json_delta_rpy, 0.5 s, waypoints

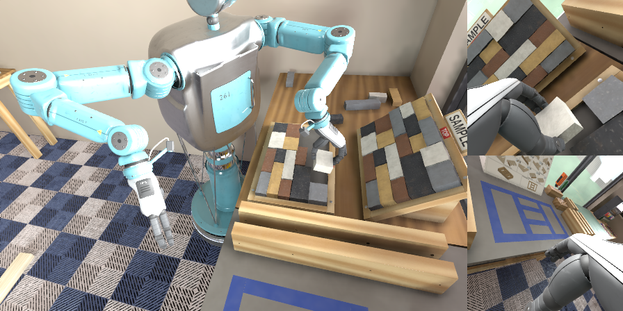R 380 -475 164, 0 -1 -100, 91 -42 0, 96, tips 15 -12 123, 21 106 124, 4 106 125. L 513 49 83, -17 -9 -98, -82 -54 19, 49, tips 15 -14 124, 21 -78 126, 4 -79 126. Base. Camera 812 -577 715, -58 47 -67, 69 71 -10

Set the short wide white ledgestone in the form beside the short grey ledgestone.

{"right": {"position": {"x": 0.0, "y": 0.4, "z": -0.1}}, "left": {"position": {"x": 9.9, "y": -20.0, "z": 0.1}, "rotation": {"roll": -0.9, "pitch": -0.3, "yaw": -3.5}, "grip": 0.36, "thumb": {"thumb_x": 1.9, "thumb_y": -30.0, "thumb_z": -7.1}, "index": {"index_x": -0.6, "index_y": 19.6, "index_z": -3.6}, "middle": {"middle_x": 0.2, "middle_y": 11.5, "middle_z": -2.6}}, "base": {"forward": -0.1, "left": 0.0, "turn_left": 0.0}}
